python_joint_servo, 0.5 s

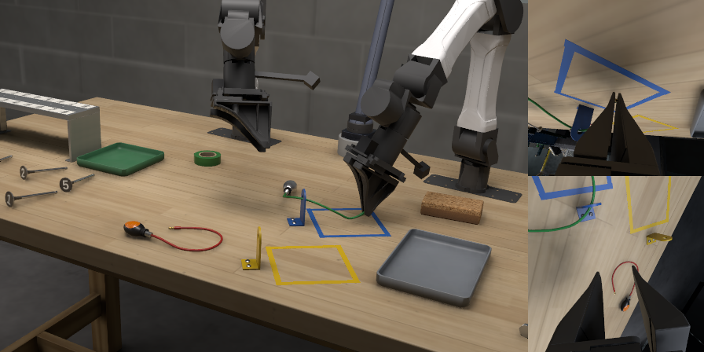R joints 32 38 53 62 87 81, 482 30 146, 35 28 -89, 65 61 45, 40. L joints 15 0 129 21 81 -12, 373 195 26, 42 -28 -86, 50 87 -4, 4. Camera 1413 616 483, -80 -50 -34, -54 84 4
right.servo_j([0.566, 0.668, 0.931, 1.074, 1.520, 1.408])
right.gripper.move(0.040)
left.servo_j([0.271, 0.005, 2.253, 0.374, 1.414, -0.202])
left.gripper.move(0.004)

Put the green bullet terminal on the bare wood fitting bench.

right.servo_j([0.566, 0.666, 0.930, 1.077, 1.518, 1.404])
left.servo_j([0.293, 0.014, 2.296, 0.317, 1.483, -0.196])
left.gripper.move(0.000)
